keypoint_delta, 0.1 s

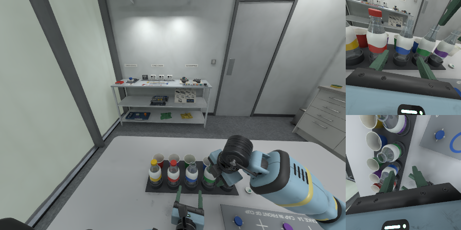R 175 455 288, -5 97 24, 38 24 -89, 47. L 74 542 273, 22 18 96, 97 2 -23, 76. Base. Camera 645, 0 49 87, 100 0 0

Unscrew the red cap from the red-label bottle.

R455478550533513478482497464 L500500500500499500500499500 B500500500
